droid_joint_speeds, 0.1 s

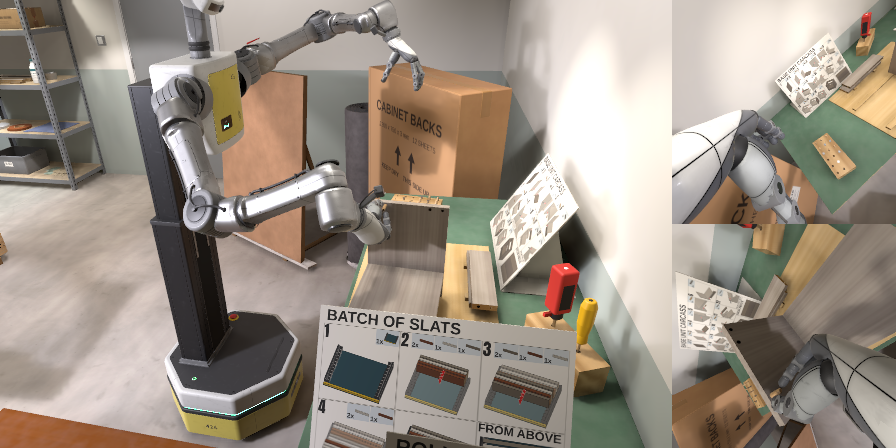R joints 31 47 7 78 96 -92 89, 677 -386 1008, 4 100 1, 42 -1 -91, 5, tips 16 35 134, 17 66 135, 7 45 78, -11 43 71. L joints 92 77 -72 110 90 -73 47, 650 283 1186, -17 0 -98, -97 18 17, 104, tips 9 10 133, 25 -112 134, 7 -113 135, -11 -114 132. Torso joints 860. Base. Camera 803 -1433 1509, -20 87 -45, 98 21 -3

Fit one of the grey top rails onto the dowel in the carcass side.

[0.03, 0.05, 0.02, -0.13, 0.03, -0.06, -0.10, 0.95, 0.000, 0.000, 0.000, 0.000, 0.000, 0.000, 0.000, 0.000, 0.000, 0.000, 0.000, 0.000, 0.00, 0.00, 0.00, 0.00, 0.00, 0.00, 0.00, 0.00, 0.000, 0.000, 0.000, 0.000, 0.000, 0.000, 0.000, 0.000, 0.000, 0.000, 0.000, 0.000, 0.000, 0.000, 0.000, 0.00]
